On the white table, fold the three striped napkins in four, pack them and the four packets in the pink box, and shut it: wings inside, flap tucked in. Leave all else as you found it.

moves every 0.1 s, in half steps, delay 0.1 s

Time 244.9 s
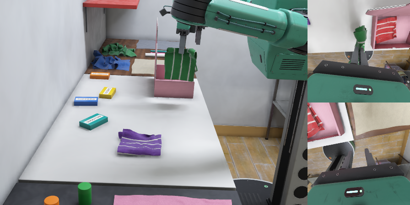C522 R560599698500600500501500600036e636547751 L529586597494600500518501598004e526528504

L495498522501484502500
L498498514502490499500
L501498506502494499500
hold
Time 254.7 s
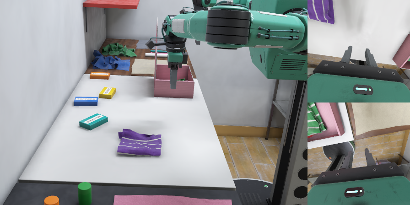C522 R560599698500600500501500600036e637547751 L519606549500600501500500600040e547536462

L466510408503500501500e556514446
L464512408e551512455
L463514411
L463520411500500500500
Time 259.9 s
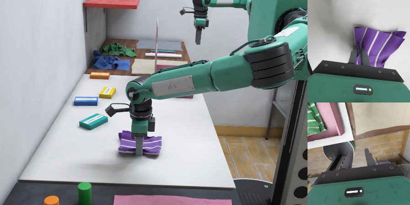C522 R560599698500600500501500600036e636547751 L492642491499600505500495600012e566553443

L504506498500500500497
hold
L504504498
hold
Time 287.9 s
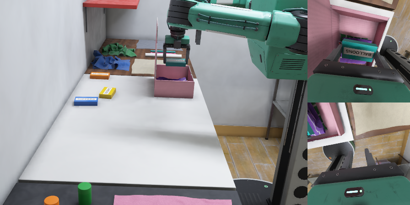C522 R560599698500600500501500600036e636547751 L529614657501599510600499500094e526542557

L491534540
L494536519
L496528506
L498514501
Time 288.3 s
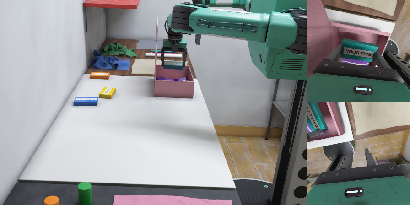C522 R560599698500600500501500600036e636547751 L527621665501599510600499500094e529548568

hold
L502500499501500502500
hold
hold
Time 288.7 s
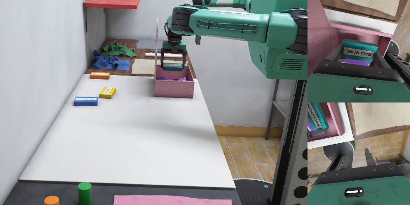C522 R560599698500600500501500600036e636547751 L527623666500599511600500500094e530550568

L501502497
L501508497e503502510
L502516499
L502524499
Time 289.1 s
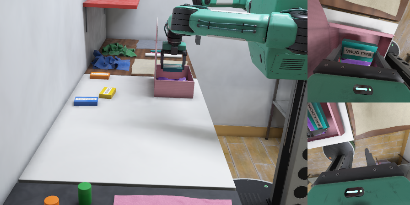C522 R560599698500600500501500600036e636547751 L527624666500599511600500500094e530550568

L502532499
L500534500
L500538500
L502538499
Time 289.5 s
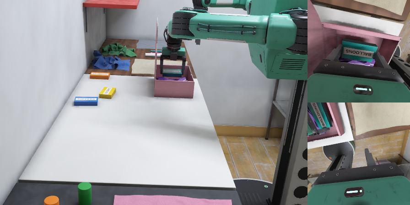C522 R560599698500600500501500600036e636547751 L526631666500599511600500500094e530554569

L504532498
L503526496
L501518497e504508509
L501512497
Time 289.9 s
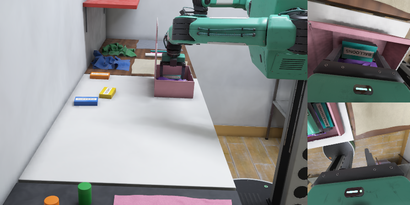C522 R560599698500600500501500600036e636547751 L526639666500599511600500500094e531559570

L502504499
hold
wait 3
L501498497
L501498497500498500509
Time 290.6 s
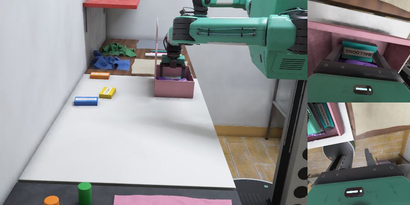C522 R560599698500600500501500600036e636547751 L526640666500599511600500500094e531559571

hold
hold
hold
hold
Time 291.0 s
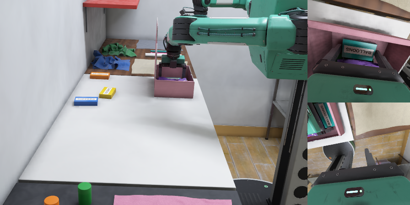C522 R560599698500600500501500600036e636547751 L526640666500599511600500501103e531559571

hold
L504484498500502500507
L503468496
L503448496
L504434494
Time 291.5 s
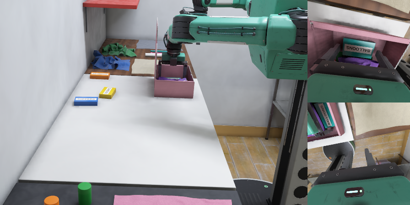C522 R560599698500600500501500600036e636547751 L527634666500599511600500500110e531556570

L508418485e490450485
L511410472e488444475
L514424446e481448447
L517448421e476462427
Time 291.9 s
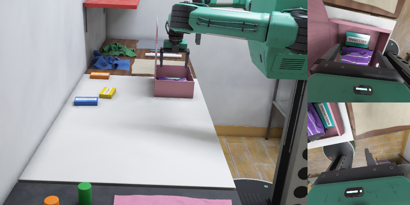C522 R560599698500600500501500600036e636547751 L528618662500599511600500500110e529547566

L515470404e475474412
L514482397e479478412
L512492396e484482408
L507496396
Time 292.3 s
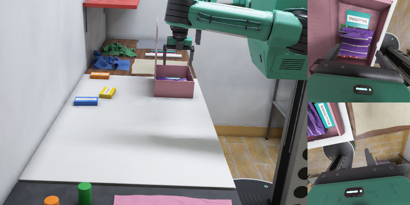C522 R560599698500600500501500600036e636547751 L531612642499599511600501500110e523540547

L504498394
L502500394
L502500394e504490407
L502500394
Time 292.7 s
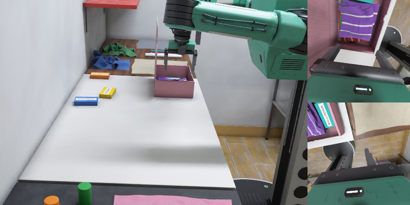C522 R560599698500600500501500600036e636547751 L531612617499599511600501500110e522537521

L503500396
L503500396
L501498397499496498500
L497498402500488500500e530494407
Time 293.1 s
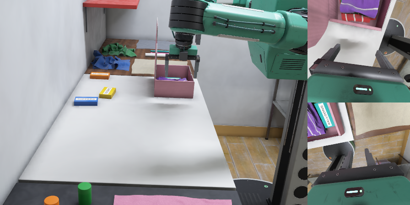C522 R560599698500600500501500600036e636547751 L531612595500599511600500501110e526537498

L483500406501478502500e536492409
L469502408502472504500e539500412
L456502415504468503500e541504420
L444502423504466503500
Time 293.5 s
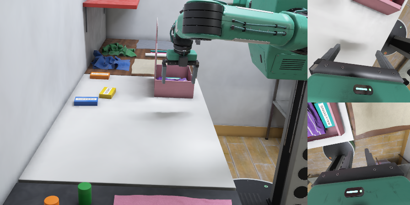C522 R560599698500600500501500600036e637547751 L524613575495599513598502520110e535536478

L437504439503466501500
L438504459502466504500
L437504480502466504500
L435504494502466504500
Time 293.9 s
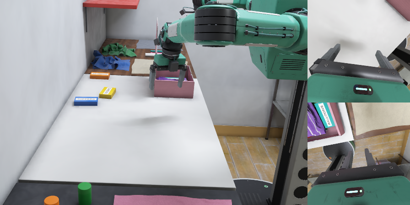C522 R560599698500600500501500600036e637547751 L512614566491599513591503542110e539537472

L432504502504466503500e487502520
L428506504504466505500
L427506505503466505500
L425508506502466504500
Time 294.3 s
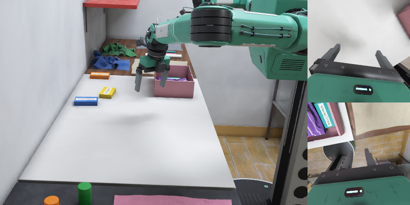C522 R560599698500600500501500600036e637547751 L497615567486598512577503563110e537538475

L424508508504468505500
L425508510504468505500e478512537
L430508512504466505500e479506539
L434508515503466505500
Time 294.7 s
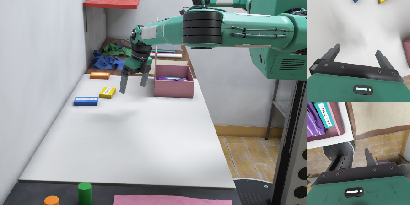C522 R560599698500600500501500600036e637547751 L480617569481598511559503581110e532541481

L437512526502466504500
L438512541504468503500
L445514560504470505500
L451514577503472505500e469516600
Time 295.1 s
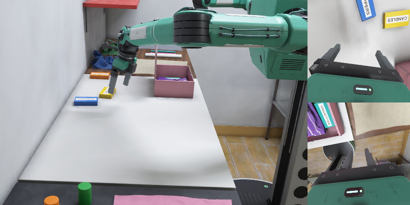C522 R560599698500600500501500600036e637547751 L465620579476597507535501594110e525545497

L459514589502472504500e472516612
L465514593502474504500e479518612
L475518595502478504500e486526609
L483520593502484504500e495526605
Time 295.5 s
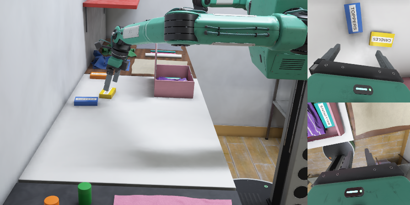C522 R560599698500600500501500600036e637547751 L457624596474596504518501598110e522547515

L489518583502492504500
L494516570
L499512552
L501508535
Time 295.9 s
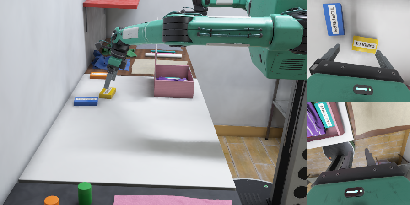C522 R560599698500600500501500600036e636547751 L455628613473596503512501599110e521553535

L503504516
L502500504
hold
hold
L501504502
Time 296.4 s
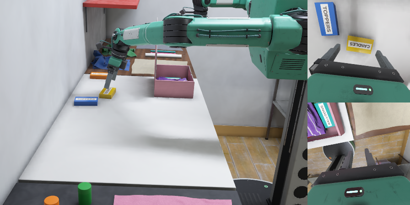C522 R560599698500600500501500600036e636547751 L455629616472596503512500599110e522555540

L499514503
L495524503502498499500
L492532502
L494536501
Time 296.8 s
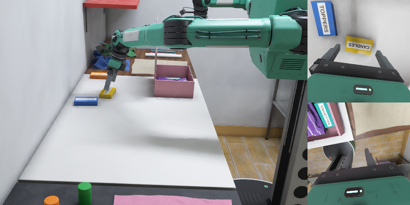C522 R560599698500600500501500600036e636547751 L454632617473596503512500599110e522557542

L496534500
L496526500e506516522
L497518499
hold
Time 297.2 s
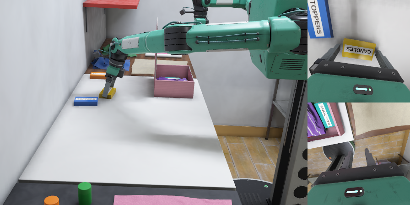C522 R560599698500600500501500600036e636547751 L452640618473596503511500599110e523562546

hold
hold
hold
L502498499500500500497
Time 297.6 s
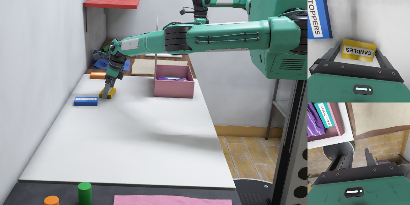C522 R560599698500600500501500600036e636547751 L452641618473596503511500599110e523563546

hold
L504498498500500500497
L503498496
L501498497501500502497
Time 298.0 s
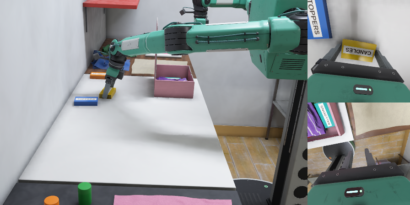C522 R560599698500600500501500600036e636547751 L452641618473596503511500599105e524563546

hold
L504498498500500500497
hold
L502496499500500500497
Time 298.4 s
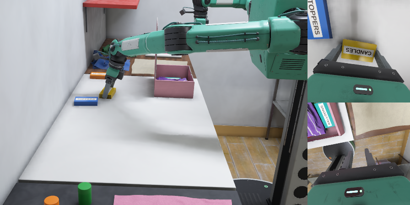C522 R560599698500600500501500600036e636547751 L452641618473596503511500599099e523563546

hold
L503498496500500500497
L503498496
L503498496500500500497
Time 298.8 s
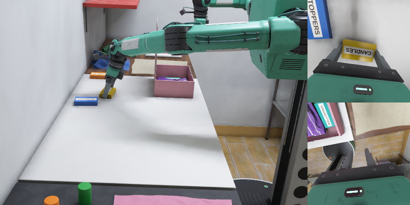C522 R560599698500600500501500600036e636547751 L452641618473596503511500599094e523563546

L502498499
L502498499500500500497
hold
L504498498500500500497
L504496498
L503488496
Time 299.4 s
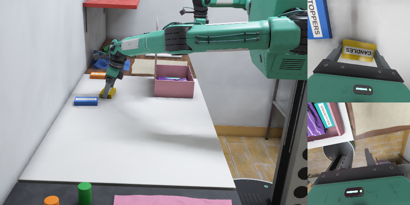C522 R560599698500600500501500600036e636547751 L452641618473596503511500599094e524563546

L503478496
L505464493
L507454488
L508448471
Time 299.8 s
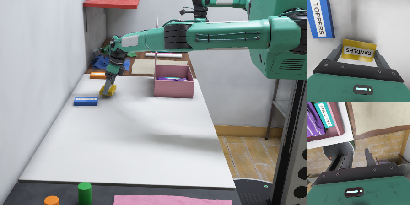C522 R560599698500600500501500600036e636547751 L452636617473596503512500599094e523560544

L512448456e493458445
L517448438
L520452423
L527466414500508500500
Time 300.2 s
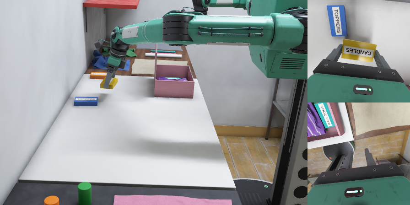C522 R560599698500600500501500600036e636546751 L455625607472596503512500599094e521551532

L529474413502518499500e508476398
L533480413502522499500e514478400
L537484411500524500500
L542488413499524498500
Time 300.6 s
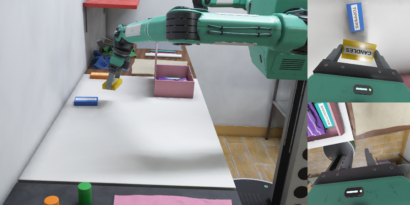C522 R560599698500600500501500600036e637547751 L461620588473596507524499597094e522545510

L547490419499526498500
L553488432500530500500
L560488446500532500500e530488430
L565488464500532500500e529486441
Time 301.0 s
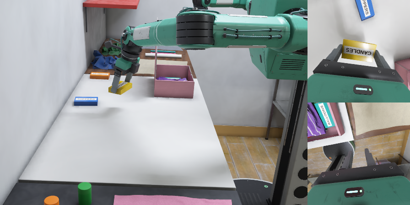C522 R560599698500600500501500600036e637547751 L471618572475596513544500590094e529544488

L567488478499532498500
L571488485499534498500
L574486488500534500500
L579488488500534500500e526494458
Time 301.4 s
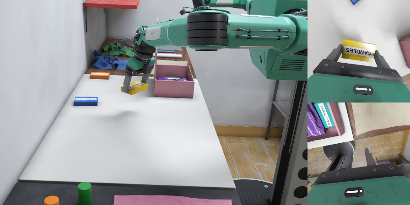C522 R560599698500600500501500600036e637547751 L488615568479596519567500574094e536541474

L582490489500534500500e524492466
L581490492499534498500e521496470
L577490494501534497500e522498472
L572492496502534499500e519498475
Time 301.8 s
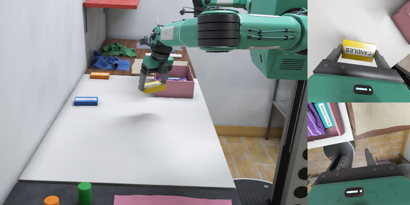C522 R560599698500600500501500600036e637547751 L505613566485596523584500555094e542540467

L569494500500534500500e514498482
L567492514500534500500e503496496
L566494530500532500500
L563494552500532500500
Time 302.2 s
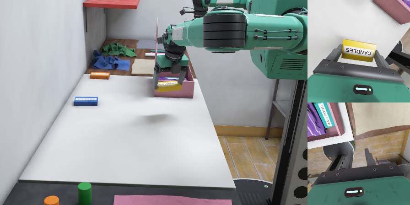C522 R560599698500600500501500600036e637547751 L519612569490596527595500532094e543539466

L562494568500534500500
L554496578499532498500
L543496584500530500500e453496576
L524496586502526499500e455496586
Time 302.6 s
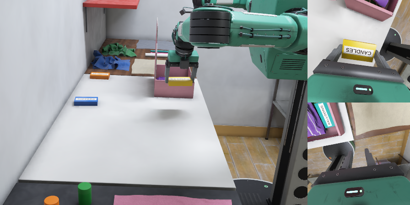C522 R560599698500600500501500600036e636547751 L529612583497596527599500511094e536539475

L512498588502518499500e459498589
L504498589500508500500
L503500592
L501500593
